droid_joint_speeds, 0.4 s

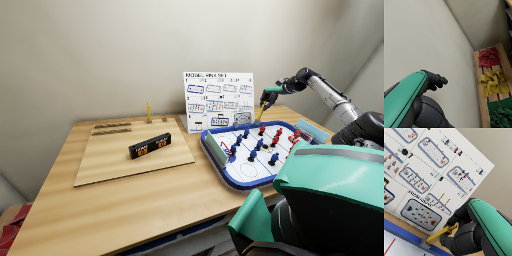R joints 106 104 -84 54 98 -61 -25, 311 -821 148, 8 -3 -100, 88 -47 9, 0, tips 15 37 124, 16 59 125, 7 45 63, -11 43 56, -22 42 51. L joints -35 61 86 126 89 -97 7, 314 463 233, 0 0 -100, -100 0 0, 96, tips 15 12 123, 21 -106 124, 4 -106 125, -13 -107 122, -28 -104 102. Torso joints 229. Base. Head -46 29. Camera 127 -65 438, 54 -63 -56, -71 -70 10

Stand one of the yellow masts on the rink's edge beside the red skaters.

[-0.01, 0.02, -0.11, 0.02, 0.08, 0.09, -0.02, 1.00, 0.000, 0.000, 0.000, 0.000, 0.000, 0.000, 0.000, 0.000, 0.000, 0.000, 0.000, 0.000, 0.000, 0.000, 0.000, 0.00, 0.00, 0.00, 0.00, 0.00, 0.00, 0.00, 0.00, 0.000, 0.000, 0.000, 0.000, 0.000, 0.000, 0.000, 0.000, 0.000, 0.000, 0.000, 0.000, 0.000, 0.000, 0.000, 0.000, 0.000, 0.000, 0.000, 0.00, 0.00]
